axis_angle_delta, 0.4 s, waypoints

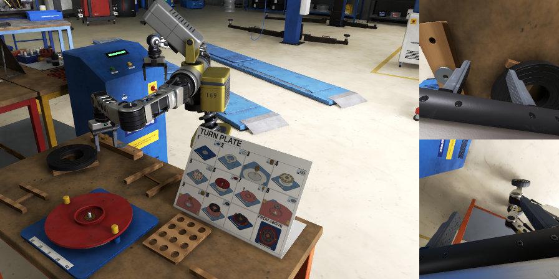R 341 -322 183, 1 0 -100, -97 -26 -1, 104. L 337 322 79, 0 1 -100, 69 73 1, 63. Base. Camera -359 1551 793, 18 -87 -45, -98 -21 1

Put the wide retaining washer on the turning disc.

right position: 0.0 0.0 -0.1; rotation: 0.42 0.89 0.14 0.1
left position: -1.8 -10.3 -0.8; rotation: -0.88 0.42 0.24 0.3
base: 0.0 0.0 0.0
